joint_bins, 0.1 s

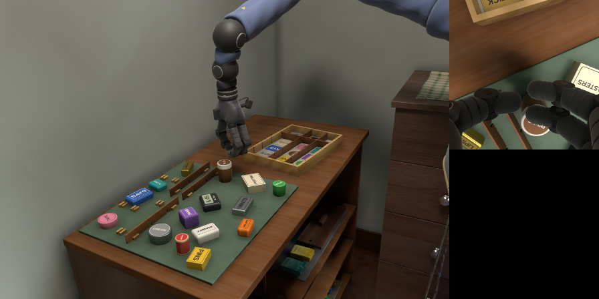R joints 113 30 -122 106 -67 14 21, 746 -158 81, -2 -1 -100, -79 62 0, 5, tips 0 -14 159, 15 13 160, -15 13 161. Torso joints 585. Camera 321 902 597, 36 -84 -40, -93 -36 -7

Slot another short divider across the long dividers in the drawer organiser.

127 117 127 117 131 133 106 8 128 128 128 128 128 128 128 128 128 128
